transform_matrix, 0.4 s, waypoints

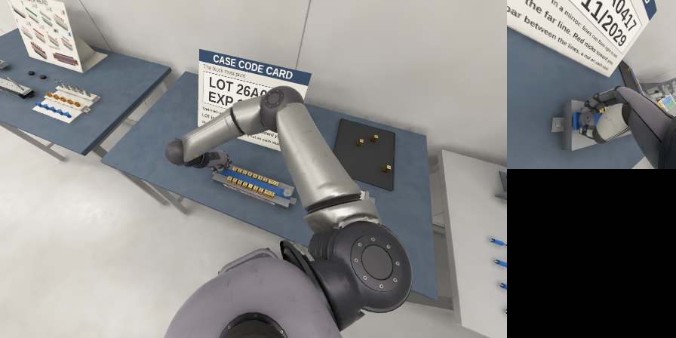R 472 -54 56, 0 0 -100, 7 -100 0, 16, tips 5 20 103, 22 45 104, 5 53 106, -8 35 48. Base. Head -24 61. Camera 115 -27 642, 45 -20 -87, -41 -91 0
matrix: 0.997 0.071 0.003 0.472 0.071 -0.997 0.002 -0.054 0.003 -0.002 -1.000 0.056; gripper: 0.016; thumb: 0.005 0.020 0.103; index: 0.022 0.045 0.104; middle: 0.005 0.053 0.106; ring: -0.008 0.035 0.048
base: 0.000 0.000 0.000
head: -0.417 1.057

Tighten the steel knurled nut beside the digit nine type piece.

matrix: 0.968 -0.250 0.001 0.466 -0.250 -0.968 0.003 -0.055 0.000 -0.003 -1.000 0.056; gripper: 0.002; thumb: 0.020 0.056 0.086; index: 0.016 0.029 0.096; middle: 0.004 0.029 0.093; ring: -0.008 0.036 0.047
